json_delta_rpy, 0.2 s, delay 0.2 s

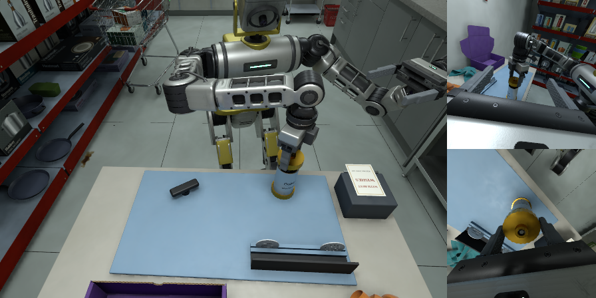R 455 -17 161, 0 0 -100, -68 74 0, 69. L 436 207 331, 6 -100 -7, -100 -6 -3, 110. Base. Camera 873 -277 660, -69 13 -71, 20 98 -2

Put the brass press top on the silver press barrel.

{"right": {"position": {"x": -0.1, "y": 0.0, "z": -8.0}, "grip": 0.54}}
